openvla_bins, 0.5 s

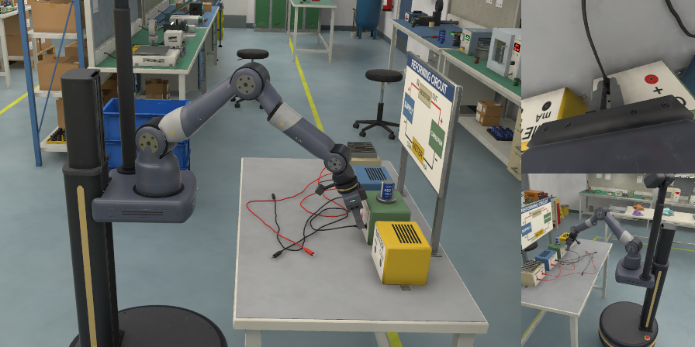R 301 151 1821, 34 87 35, -1 -37 93, 10. Base. Camera 853, 3 -93 -37

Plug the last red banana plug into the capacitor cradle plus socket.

127 128 128 128 126 128 69 128 128 128
